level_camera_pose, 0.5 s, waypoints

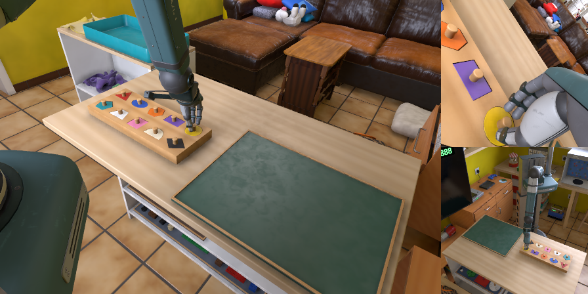R -60 500 703, 6 100 -1, 26 0 97, 24, tips 15 27 125, 24 66 126, 6 66 126. Base. Camera 559, 3 64 77, 100 -5 0
R485625426506600499526500597024t500500500i500500500m500500500 B500500500

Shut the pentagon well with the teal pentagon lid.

R491607417504600498533500594056t500484500i500516500m500517500
